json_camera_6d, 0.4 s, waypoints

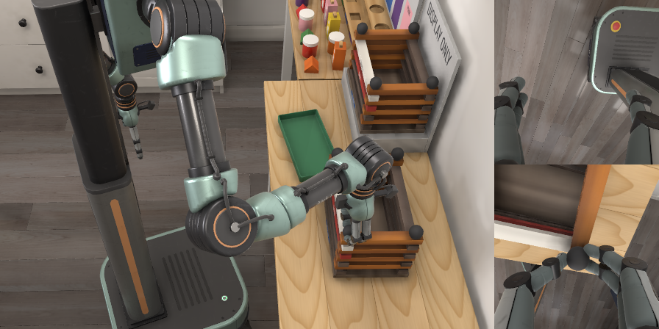R 223 141 1264, 0 64 77, 28 74 -61, 18, tips 0 -18 144, 12 17 145, -12 17 145. L -358 -85 1843, -1 64 77, 36 72 -59, 126, tips 0 75 145, 12 -74 147, -12 -74 147. Base. Camera 2044, 1 -64 -77
{"right": {"position": [0.223, 0.141, 1.264], "rotation": [0.959, -0.214, 0.184, 0.282, 0.739, -0.611], "gripper": 0.018, "thumb": [0.000, -0.018, 0.144], "index": [0.012, 0.017, 0.145], "middle": [-0.012, 0.017, 0.145]}, "left": {"position": [-0.358, -0.085, 1.843], "rotation": [0.935, -0.269, 0.233, 0.355, 0.722, -0.594], "gripper": 0.126, "thumb": [0.000, 0.075, 0.145], "index": [0.012, -0.074, 0.147], "middle": [-0.012, -0.074, 0.147]}, "base": [0.000, 0.000, 0.000]}

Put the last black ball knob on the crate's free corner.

{"right": {"position": [0.225, 0.142, 1.265], "rotation": [0.801, 0.463, -0.380, -0.599, 0.611, -0.518], "gripper": 0.003, "thumb": [0.000, 0.009, 0.131], "index": [0.012, -0.004, 0.137], "middle": [-0.012, -0.005, 0.136]}, "left": {"position": [-0.358, -0.085, 1.843], "rotation": [0.935, -0.269, 0.232, 0.355, 0.722, -0.593], "gripper": 0.126, "thumb": [0.000, 0.075, 0.145], "index": [0.012, -0.074, 0.147], "middle": [-0.012, -0.074, 0.147]}, "base": [0.000, 0.000, 0.000]}
